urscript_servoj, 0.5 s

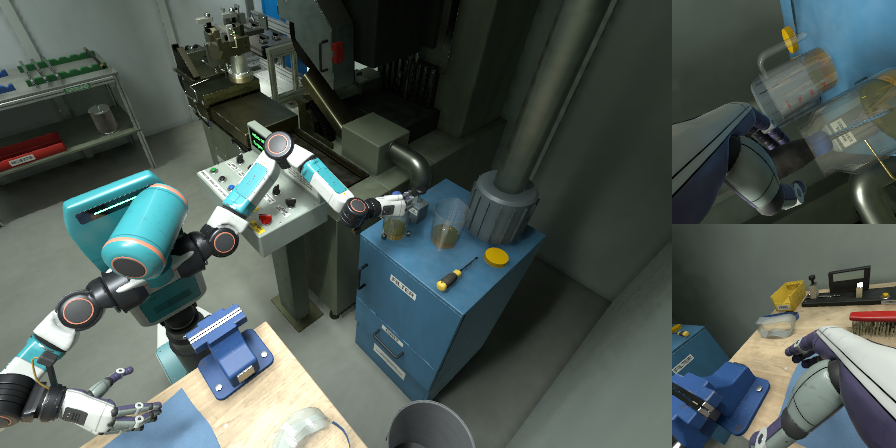R joints 57 67 -5 133 106 -73 72, 408 -147 153, -18 78 -60, 98 16 -8, 93, tips 15 -10 122, 21 103 119, 4 105 123, -13 105 119, -28 102 98. L joints 37 124 -39 110 35 -76 25, 333 743 143, -48 84 -26, -87 -50 1, 47, tips 15 -17 122, 22 -79 123, 4 -78 123, -13 -79 120, -28 -80 107. Torso joints 211. Camera 910 -31 944, -54 47 -70, 65 76 0
servoj([0.9902, 1.1717, -0.0887, 2.3262, 1.8532, -1.2705, 1.2518]) # right
rq_move(0) # right
set_thumb([0.015, -0.010, 0.122]) # right
set_index([0.021, 0.103, 0.119]) # right
set_middle([0.004, 0.105, 0.123]) # right
set_ring([-0.013, 0.105, 0.119]) # right
set_little([-0.028, 0.102, 0.098]) # right
servoj([0.6388, 2.1717, -0.6827, 1.9255, 0.6178, -1.3255, 0.4368]) # left
rq_move(127) # left
set_thumb([0.015, -0.017, 0.122]) # left
set_index([0.022, -0.079, 0.123]) # left
set_middle([0.004, -0.078, 0.123]) # left
set_ring([-0.013, -0.079, 0.120]) # left
set_little([-0.028, -0.080, 0.107]) # left
set_torso([0.211])

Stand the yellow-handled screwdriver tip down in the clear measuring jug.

servoj([0.9912, 1.1714, -0.0898, 2.3260, 1.8528, -1.2707, 1.2521]) # right
servoj([0.6840, 2.2677, -0.5409, 1.8127, 0.9056, -1.1245, 0.0397]) # left
rq_move(107) # left
set_thumb([0.015, -0.013, 0.122]) # left
set_index([0.021, -0.082, 0.123]) # left
set_middle([0.004, -0.082, 0.123]) # left
set_ring([-0.013, -0.083, 0.120]) # left
set_little([-0.028, -0.084, 0.106]) # left
